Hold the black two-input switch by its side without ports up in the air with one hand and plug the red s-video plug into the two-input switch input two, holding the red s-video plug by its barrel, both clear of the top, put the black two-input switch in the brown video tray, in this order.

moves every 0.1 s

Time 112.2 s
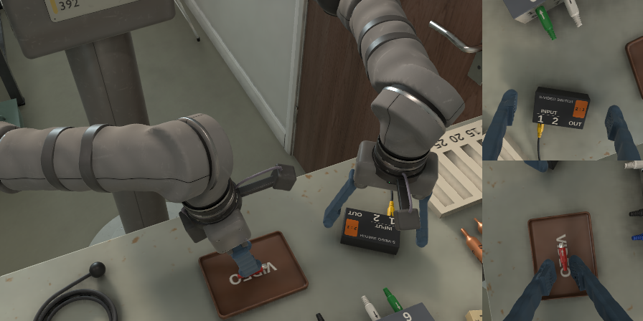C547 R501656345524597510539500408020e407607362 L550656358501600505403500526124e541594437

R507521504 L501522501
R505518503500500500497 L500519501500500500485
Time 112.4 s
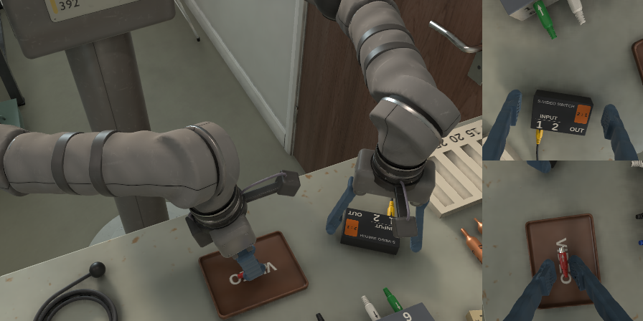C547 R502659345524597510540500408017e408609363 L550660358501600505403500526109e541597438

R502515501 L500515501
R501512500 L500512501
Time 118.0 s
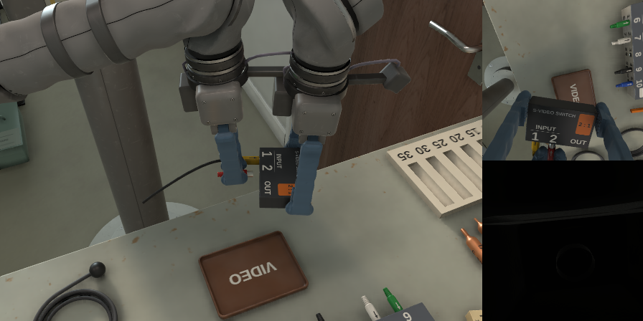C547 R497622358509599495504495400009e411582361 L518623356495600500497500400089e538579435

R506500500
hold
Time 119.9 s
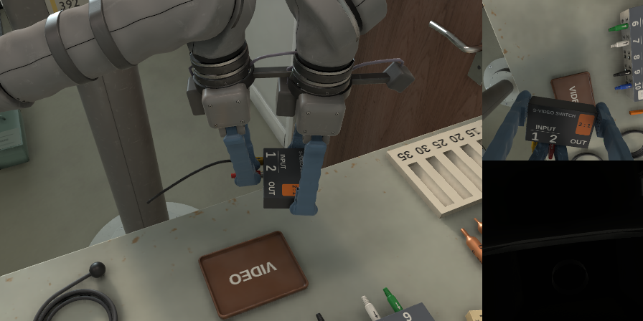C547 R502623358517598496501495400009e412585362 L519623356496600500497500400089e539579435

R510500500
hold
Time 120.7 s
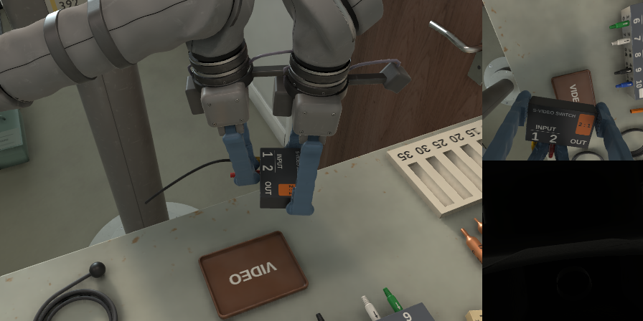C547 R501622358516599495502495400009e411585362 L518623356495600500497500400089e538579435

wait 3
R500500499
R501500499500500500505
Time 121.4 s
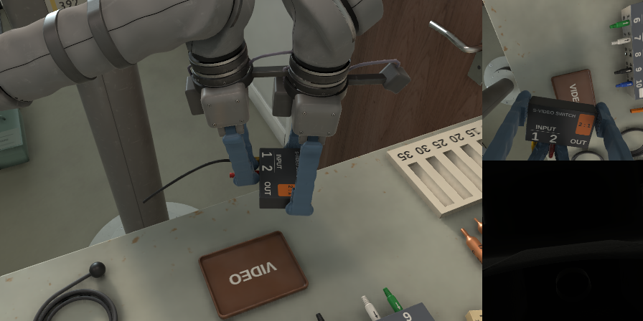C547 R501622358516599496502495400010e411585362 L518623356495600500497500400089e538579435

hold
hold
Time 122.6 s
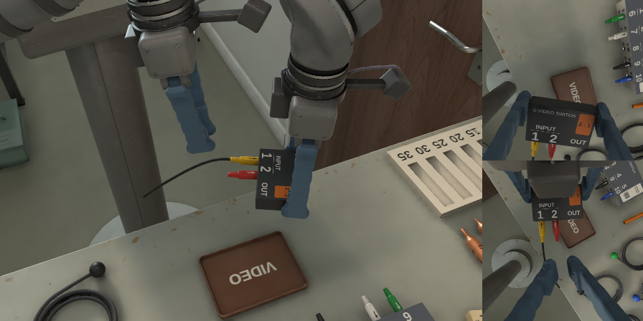C547 R485604357515599495502495400014e398573357 L517623355495600501488500401089e537579433

R442494500502500504500 L489502485500527499500
R443498500502500504500 L488502482500532499500
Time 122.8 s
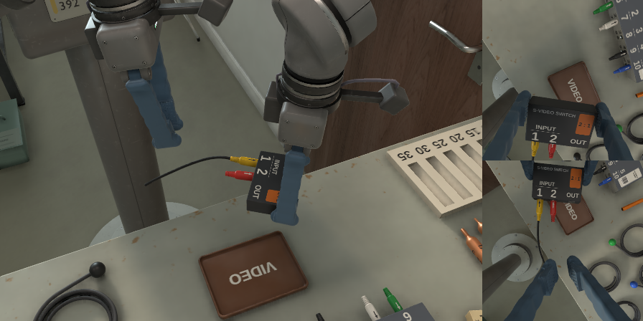C547 R474603357513599496502495400014e390572355 L515624352495600502472500404089e533577431

R448499501502500504500e456494494 L487503481500535500500
R455500501501500504500 L487504481499535500500
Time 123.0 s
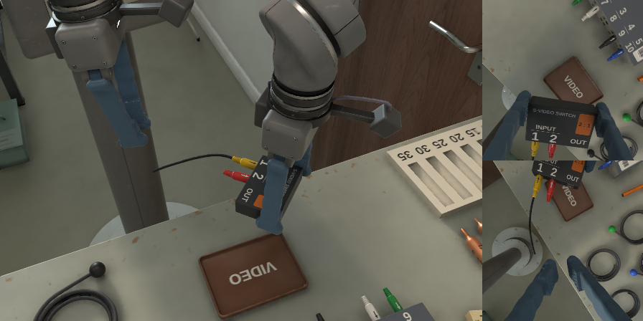C547 R464602357511599496502496400014e381572354 L513624349496600503452501412089e529575427

R467500501 L487507481499535500500
R477501500501500503500 L487513481500536500500
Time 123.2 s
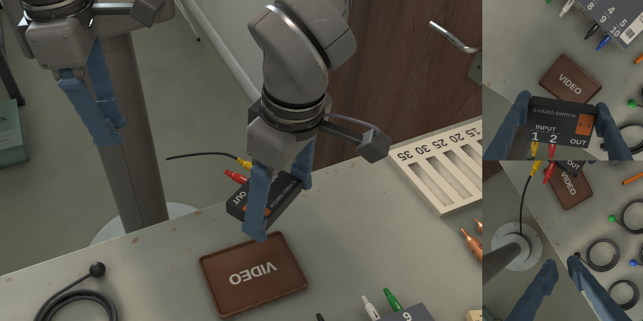C547 R458602358509600497502496400014e375571353 L510625345497600503434500425089e524574425

R488501499 L487523480500536500500
L488533481500534501500
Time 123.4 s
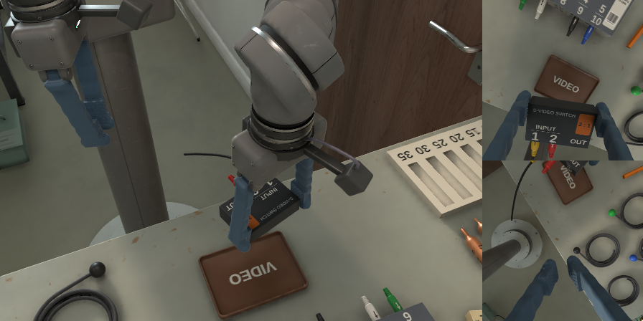C547 R455603357508600497502497400014e373570353 L508629342497600505419501442089e518575421

L491546486500526500500
L494554491500516500500
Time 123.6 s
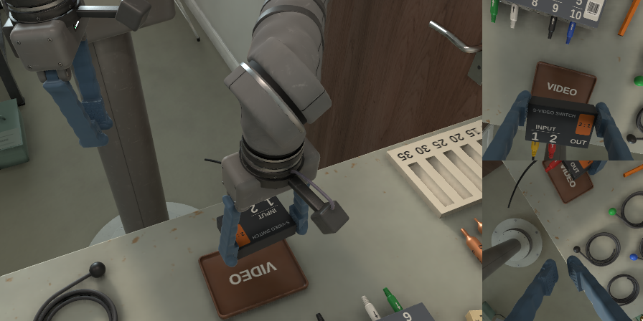C547 R455603357508600497503497400014e373570353 L506636339498600505409500458089e513579418

L497554496500508500500
L499547498
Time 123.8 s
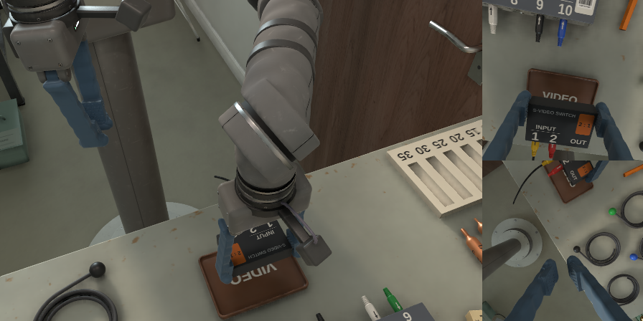C547 R455603357508600497503497400014e373570353 L505647338498600506407501464089e512584417

L500534500
L500523500
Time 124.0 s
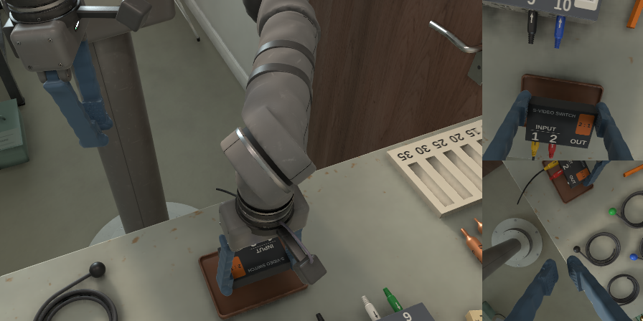C547 R455603357508600497503497400014e373570353 L505654338498600506407500464089e512589417

L501512500
hold
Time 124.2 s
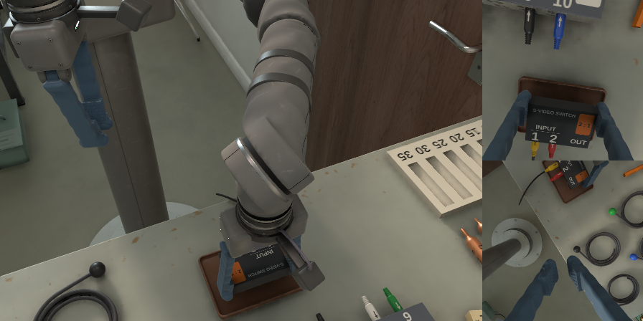C547 R455603357508600497502497400014e373570353 L505657338498600506407500464089e512590417

hold
L500499500
hold
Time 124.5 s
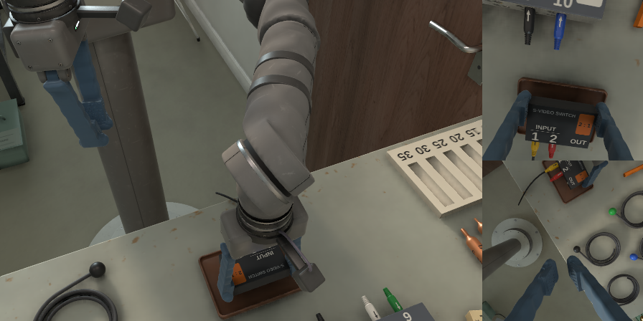C547 R455603357508600497502497400014e373570353 L505657338498600506407500464089e512590417

hold
L500503501
L501507501499500500500
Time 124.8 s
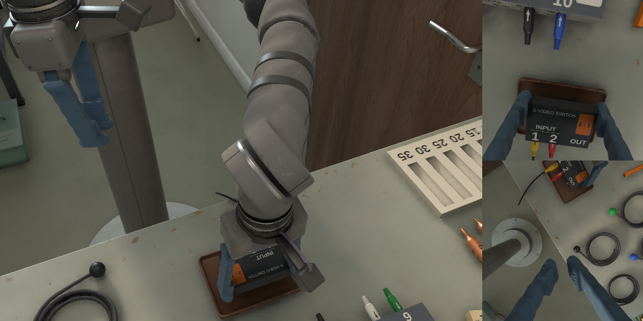C547 R455603357508600497502497400014e373570353 L505658338498600505407500464089e512591417

L501510501
L501510501
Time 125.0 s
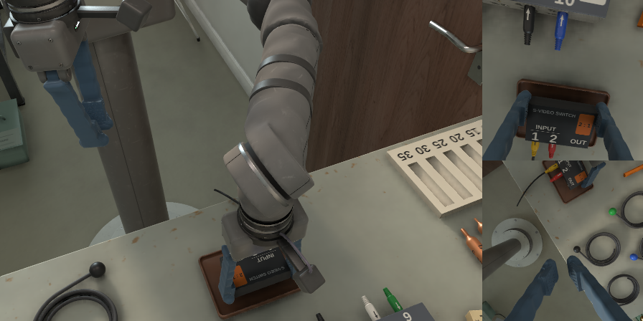C547 R455603357508600497503497400014e373570353 L506660338498600505407500464089e514592418

L500510500
L500509500e498509500
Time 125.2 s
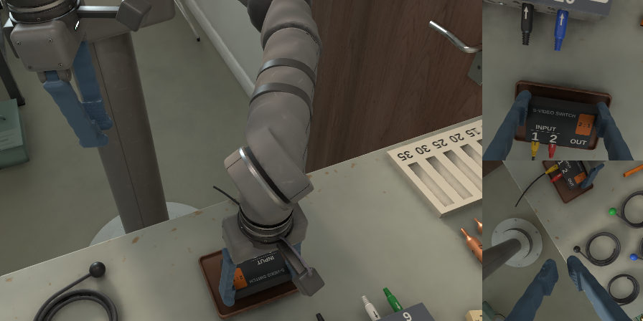C547 R455603357508600497502497400014e373570353 L506662338498600505407500464089e514593418

L500508500
L499507500500500500510
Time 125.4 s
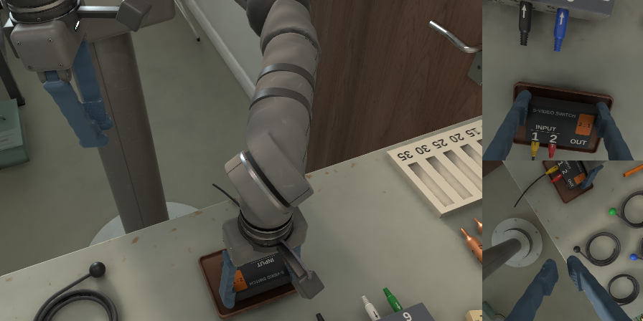C547 R455603357508600497502497400014e373570353 L506663338498600505407500464089e513595418

L500505500500500500509
hold
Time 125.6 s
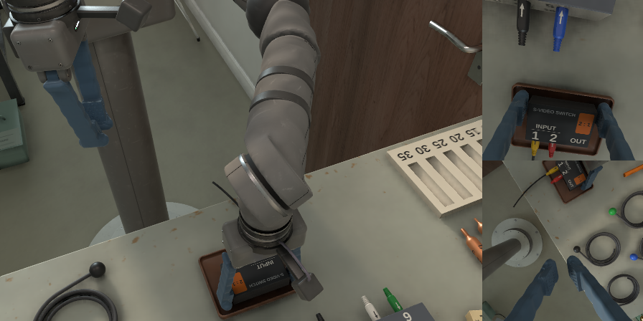C547 R455603357508600497502497400014e373570353 L505664338498600505407500464096e513595418

hold
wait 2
L500496500
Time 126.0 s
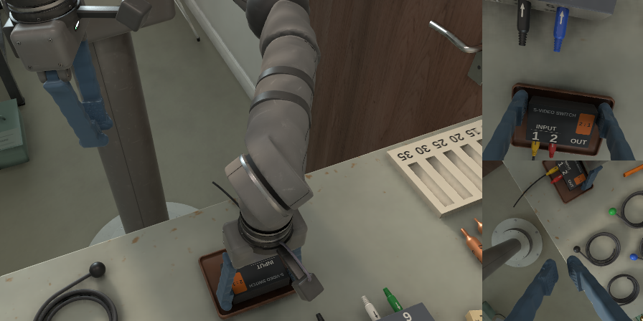C547 R455603357508600497502497400014e373570353 L506664338498600505407500464098e513595418

L500490500
L500481500
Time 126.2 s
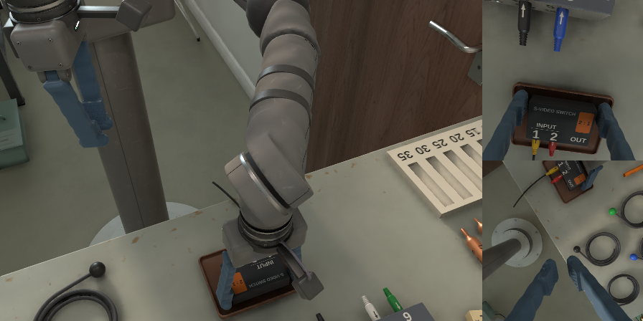C547 R455603357508600497502497400014e373570353 L506663338498600505407500464098e513595418

L500474501500500500503
L499463503
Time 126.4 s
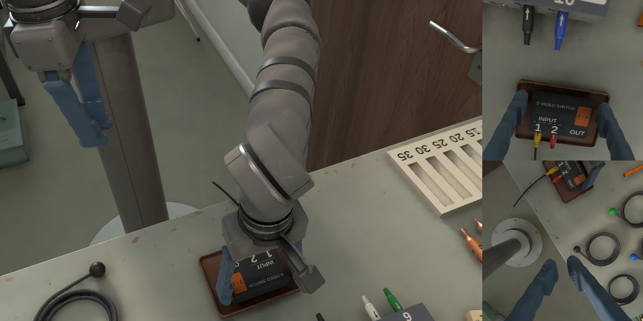C547 R455603357508600497502497400014e373570353 L506658338498600504407500464098e514592418

L498455507500500500514
L497451515
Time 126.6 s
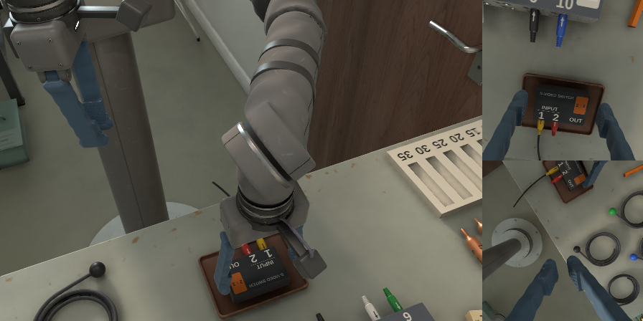C547 R455603357508600497502497400014e373570353 L505651339498600504407500464102e516588419

L496454522501500500519
L496461525
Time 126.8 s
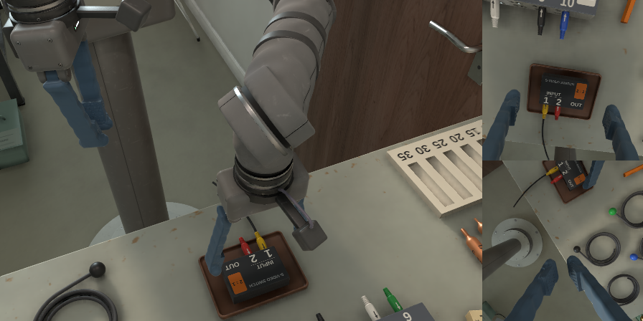C547 R455603357508600497502497400014e373570353 L505642342499600504407500464121e521583422

L496468524501500500503
L496477519
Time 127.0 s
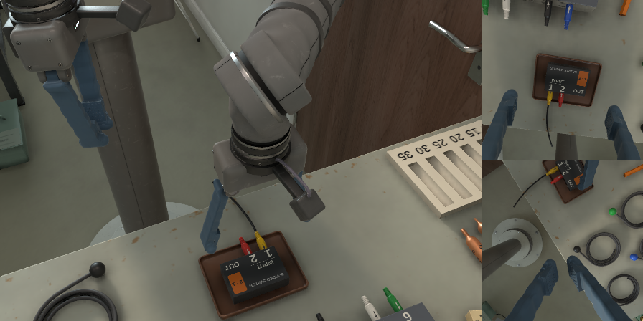C547 R455603357508600497502497400014e373570353 L504636347499600504407501464124e525579425

L497485514
L498492507
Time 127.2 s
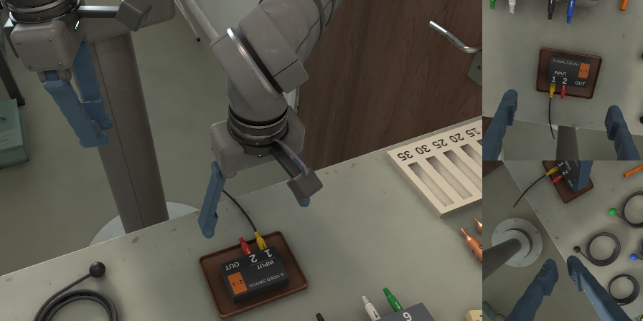C547 R455603357508600497503497400014e373570353 L503632350499600504407501464124e528577426

hold
hold
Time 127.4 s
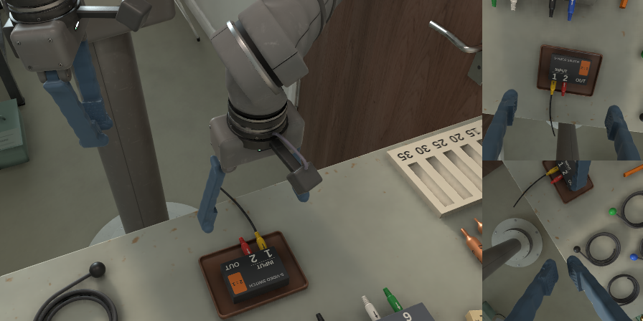C547 R455603357508600497502497400014e373570353 L503632350499600505407500464124e528577427

hold
hold
